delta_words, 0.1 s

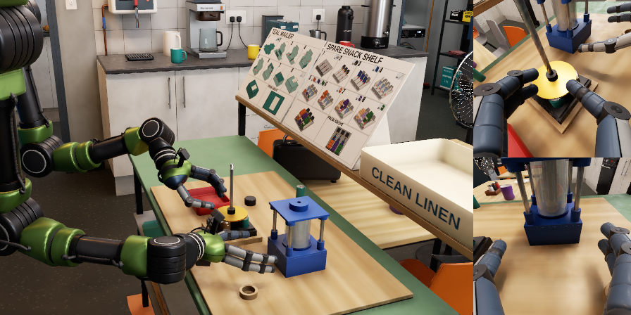R 49 576 954, 90 26 34, 36 -3 -93, 123, tips 0 -71 145, 12 70 147, -12 69 147. L -50 533 1127, 85 44 -30, -47 34 -82, 36, tips 0 27 146, 12 -26 147, -12 -25 147. Base. Camera 644, 0 35 94, 100 -1 0

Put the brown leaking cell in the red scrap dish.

R right 0 close 12t500509501i500493500m500492500 L right 5 down 3 near 2 tipaway 0 close 7t500495500i500505500m500505500
